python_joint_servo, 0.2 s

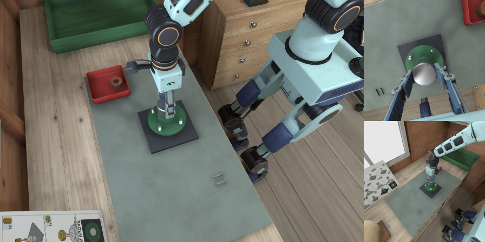R joints -3 33 -2 102 2 46 0, 529 11 145, 1 0 -100, 0 -100 0, 55. Torso joints 364. Base. Camera 651 424 748, -21 -48 -85, -93 35 3
arm.servo_j([-0.056, 0.568, -0.041, 1.774, 0.027, 0.795, 0.001])
arm.gripper.move(0.055)
torso.move(0.364)
base.move(0.000, 0.000, 0.000)

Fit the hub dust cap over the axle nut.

arm.servo_j([-0.056, 0.579, -0.041, 1.773, 0.027, 0.786, 0.001])
arm.gripper.move(0.044)
